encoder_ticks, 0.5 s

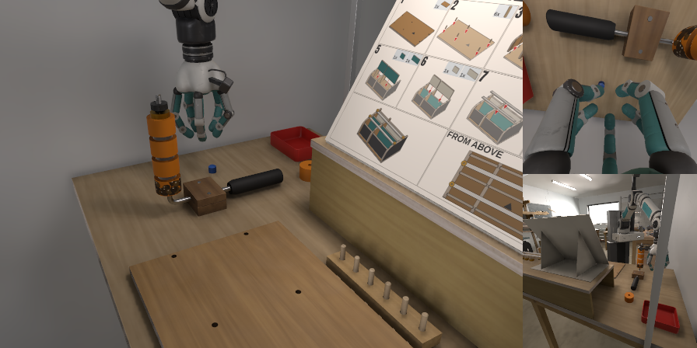R joints 11 51 71 0 57 -101, 713 -126 113, 0 0 -100, -1 100 0, 41, tips 0 -28 146, 27 -9 146, 17 23 146, -17 23 146, -27 -9 146. Torso joints 671. Base. Camera -90 -503 455, 85 26 -45, 29 -96 0
2172,2631,2856,2046,2701,895,41,0,-28,146,27,-9,146,17,23,146,-17,23,146,-27,-9,146,671,0,0,2048

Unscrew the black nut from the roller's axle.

2164,2563,2921,2049,2710,1133,17,0,-21,144,17,-5,143,11,15,143,-12,16,143,-18,-6,143,672,0,0,2048
